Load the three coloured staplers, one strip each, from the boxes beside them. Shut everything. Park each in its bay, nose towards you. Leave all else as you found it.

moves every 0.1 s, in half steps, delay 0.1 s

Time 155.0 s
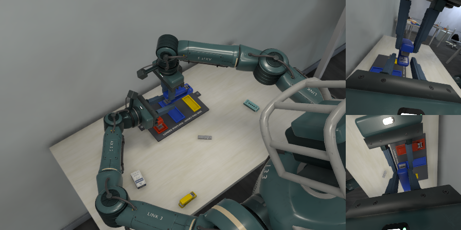C554 R490740442500600500442500581026e565692430 L490747444580517558558500419034e457724339

L500500500500500500495
hold
R500500500501498498497 L500498500500500500495
R499500502501498498497
R500498500500498500497 L501500498500502500495
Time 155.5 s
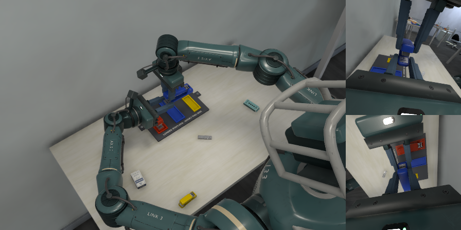C554 R490740442500600500441500581026e564692430 L490747445580517558559500419029e457724339

L501500498
R502500501
hold
hold
R505480504498498506509
R511464505493500512500
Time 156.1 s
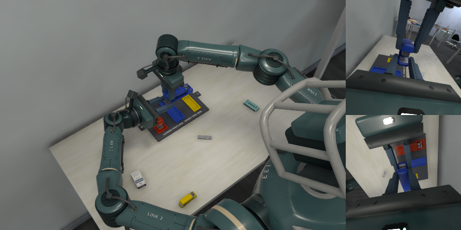C554 R490740442500600499442500581026e565692431 L490747444580517558559500419028e457724340

R514458508491500513500
R516466509492498511509
R514472508493498510500
R516476512494498508500 L500500500500500500500
R516478512494498508500
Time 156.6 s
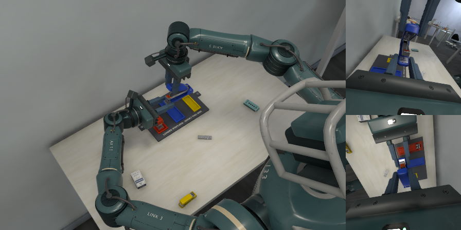C554 R494731444489599492442500581027e574689438 L490747444580518557558500419028e457724340

R518480513494498508500
R521482513493500510500
R521484513493500510500
R521486515494500508500
R523488517494498508500
